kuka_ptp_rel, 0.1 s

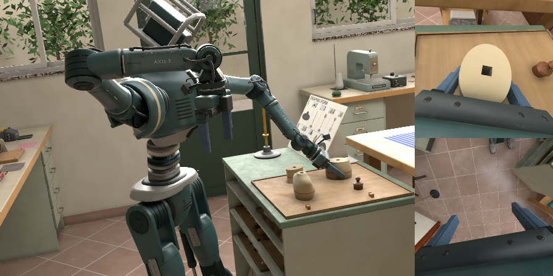R joints -21 122 32 108 120 -87 32, 392 -344 416, 0 0 -100, 0 100 0, 110. L joints 53 75 -106 79 -26 -20 -47, 460 571 34, 72 23 -66, 30 -95 0, 81. Torso joints 499. Base. Camera 951 -1380 714, -48 85 -24, 88 47 -11

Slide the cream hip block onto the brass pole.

L: PTP_REL {A1 -0.01, A2 0.03, A3 -0.01, A4 0.08, A5 0.05, A6 -0.09, A7 -0.10}
L: GRIP(70.2)
